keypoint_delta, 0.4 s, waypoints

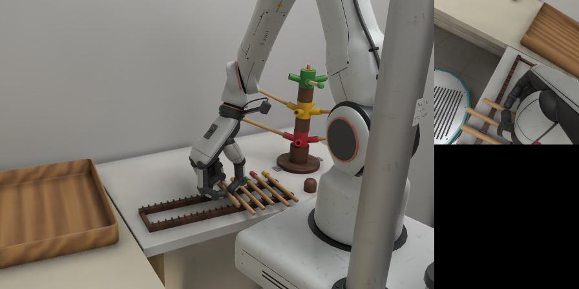R 35 584 1019, 30 95 -6, -88 26 -41, 0, tips 24 53 155, 26 78 157, 9 63 92, -14 58 83, -31 58 75. Base. Camera 617, 1 40 92, 100 -2 0

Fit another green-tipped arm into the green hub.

R511450509501497545495503539t501509496i501492496m500501496r499503496l500502498 B500500500
